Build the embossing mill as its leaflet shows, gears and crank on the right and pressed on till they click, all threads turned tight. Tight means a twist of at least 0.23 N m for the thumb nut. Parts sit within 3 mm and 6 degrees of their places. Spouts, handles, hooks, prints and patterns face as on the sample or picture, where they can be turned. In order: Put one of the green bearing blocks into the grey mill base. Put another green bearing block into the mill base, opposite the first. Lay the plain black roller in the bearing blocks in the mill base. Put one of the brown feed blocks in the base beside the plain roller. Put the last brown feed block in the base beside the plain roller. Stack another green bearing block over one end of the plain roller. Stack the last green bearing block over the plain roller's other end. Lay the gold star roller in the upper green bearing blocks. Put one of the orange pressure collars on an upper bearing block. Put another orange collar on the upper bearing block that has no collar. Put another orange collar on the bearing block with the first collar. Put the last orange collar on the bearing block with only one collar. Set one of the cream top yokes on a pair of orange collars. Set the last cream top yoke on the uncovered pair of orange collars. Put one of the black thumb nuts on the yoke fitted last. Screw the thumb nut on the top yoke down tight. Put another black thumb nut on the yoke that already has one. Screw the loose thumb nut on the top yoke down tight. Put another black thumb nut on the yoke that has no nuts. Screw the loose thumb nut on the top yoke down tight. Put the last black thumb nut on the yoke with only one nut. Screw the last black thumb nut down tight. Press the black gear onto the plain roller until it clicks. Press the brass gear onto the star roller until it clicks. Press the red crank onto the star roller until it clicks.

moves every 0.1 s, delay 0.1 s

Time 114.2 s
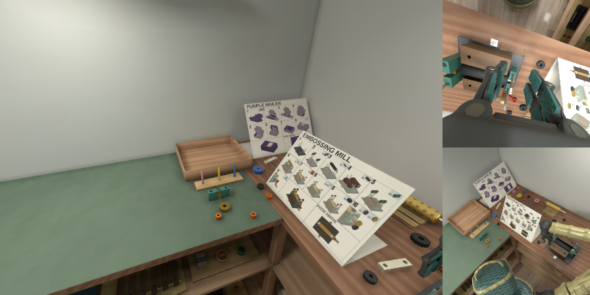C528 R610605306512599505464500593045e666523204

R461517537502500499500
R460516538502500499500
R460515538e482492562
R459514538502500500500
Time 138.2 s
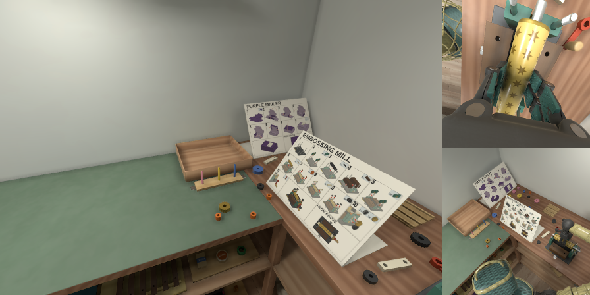C528 R645615287500600499594500535045e671545171

R499503500
R499503500
R499503500
R499503500
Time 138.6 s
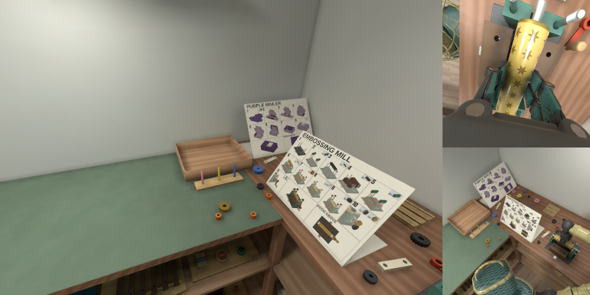C528 R645618287500600499594500535045e671545171

R499503500
R499503500
R499504500
R499504500
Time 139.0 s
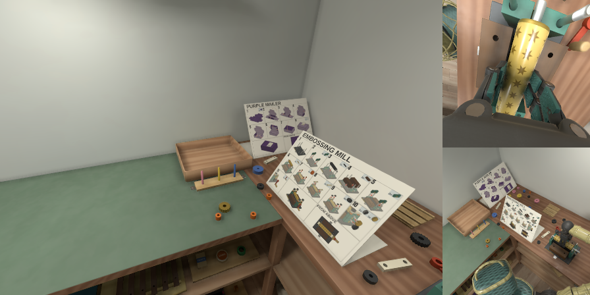C528 R645620287500600499594500535045e671546171

R499503500
R499503500
R499503500
R499503500
